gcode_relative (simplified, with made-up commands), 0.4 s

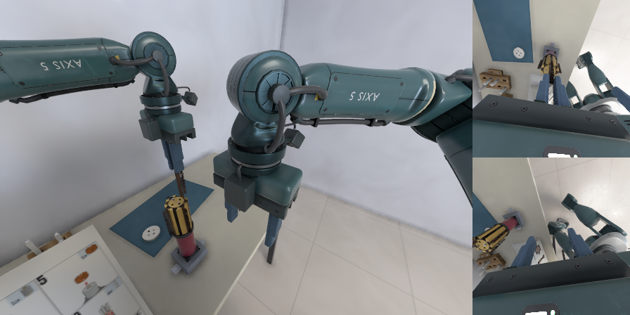R 287 -63 303, 0 1 -100, -71 -70 -1, 64. L 442 76 337, 0 0 -100, -70 -71 0, 10. Base. Head -9 29. Camera 119 -14 530, 86 -13 -49, -15 -99 0

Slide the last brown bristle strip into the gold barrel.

T2 G91 G1 X2.5 Y-3.1 Z-10.1 A0.0 B0.0 C0.0 S0.0
